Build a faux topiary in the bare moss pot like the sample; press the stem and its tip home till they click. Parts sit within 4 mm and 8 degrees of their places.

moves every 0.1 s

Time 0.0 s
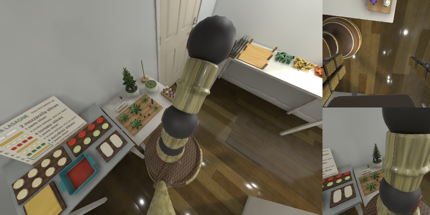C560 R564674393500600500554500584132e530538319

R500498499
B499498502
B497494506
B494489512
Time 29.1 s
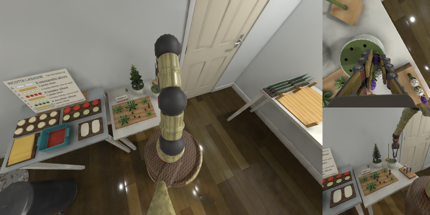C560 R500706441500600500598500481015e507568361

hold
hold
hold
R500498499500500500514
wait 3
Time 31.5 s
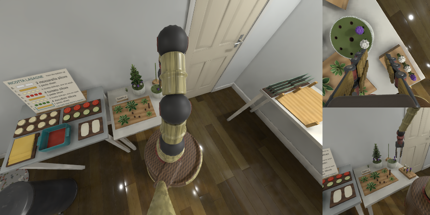C560 R506695421500600501597501475038e510553345

R517513449499505500500
R517516451500504499500
R515519456
R512521463499501500500
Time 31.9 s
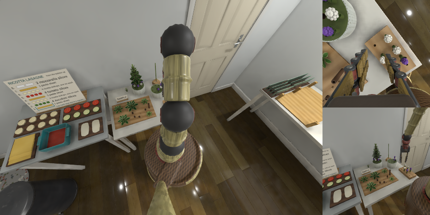C560 R513702401500600501595500470038e513550337

R508522475499501500500
R504519486
R502512494
R501506497
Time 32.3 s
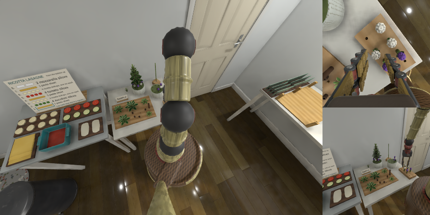C560 R515711394500600501595500469038e514552339

hold
hold
hold
R500503499
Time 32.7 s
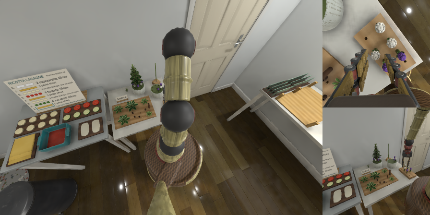C560 R515712394500600500595500469038e514553340

R500508499
R500514498
R500516499500500500494
R500512499
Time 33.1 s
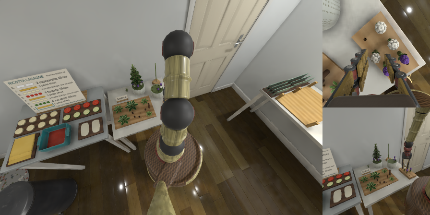C560 R515718394500600500595500469038e514557344

R500506499
hold
hold
hold
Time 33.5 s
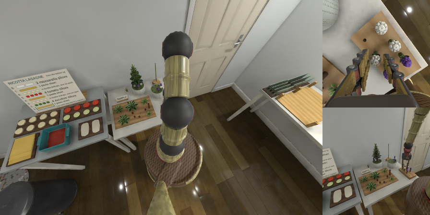C560 R515720394500600500595500469032e514558345

R500499499500500500487
hold
hold
hold
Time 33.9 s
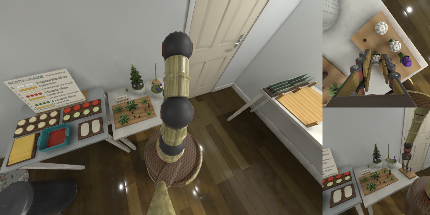C560 R515720394500600500595500469021e514558345

hold
R500498499500500500497
hold
hold
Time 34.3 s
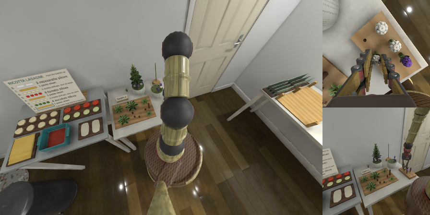C560 R515720394500600500595500469019e514558345

hold
R501495498
R501489498
R500480499
R499472501
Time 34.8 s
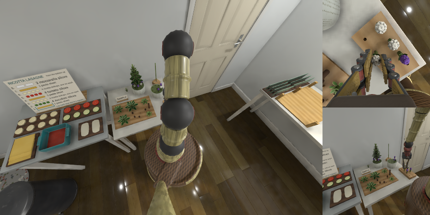C560 R515716394500600500595500469019e514555342

R497464506500497500500
R495459513500494500500
R491457522500491500500
R487459530500488500500
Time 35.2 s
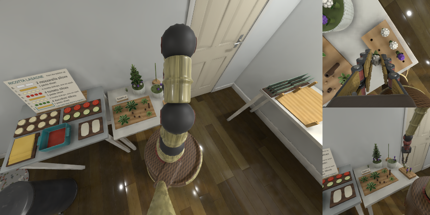C560 R513699400500600500597500476019e513548335

R485464536500484500500
R484468539500482500500
R484470541500482500500
R483473541500483501500
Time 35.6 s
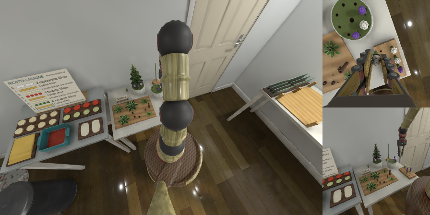C560 R506685417501600500600499501019e510547337

R482477542500484501500
R482481544500486500500
R483489543501490500500
R484498538501494500500
